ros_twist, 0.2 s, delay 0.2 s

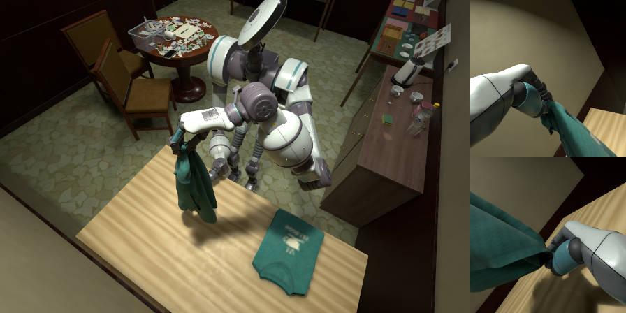R 655 10 893, 87 47 -13, 48 -88 6, 0, tips 18 53 150, 27 70 154, 6 68 153. L 719 74 1497, 39 -32 -86, -66 56 -50, 0, tips 12 -51 152, 31 -59 153, 8 -69 157. Base. Camera 985 370 2012, -51 -24 -83, -49 87 5

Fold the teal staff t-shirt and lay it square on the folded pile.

right_twist: {linear: {x: 0.023, y: -0.089, z: 0.048}, angular: {x: -0.36, y: -0.10, z: 0.08}}
right_gripper: {position: 0.000}
right_thumb: {thumb_x: 0.000, thumb_y: 0.000, thumb_z: 0.000}
right_index: {index_x: 0.000, index_y: 0.000, index_z: 0.000}
right_middle: {middle_x: 0.000, middle_y: 0.000, middle_z: 0.000}
left_twist: {linear: {x: -0.001, y: 0.066, z: -0.033}, angular: {x: 0.00, y: -0.01, z: -0.04}}
left_gripper: {position: 0.000}
left_thumb: {thumb_x: 0.000, thumb_y: 0.000, thumb_z: 0.000}
left_index: {index_x: 0.000, index_y: 0.000, index_z: 0.000}
left_middle: {middle_x: 0.000, middle_y: 0.000, middle_z: 0.000}
cmd_vel: {linear: {x: 0.000, y: 0.000}, angular: {z: 0.00}}
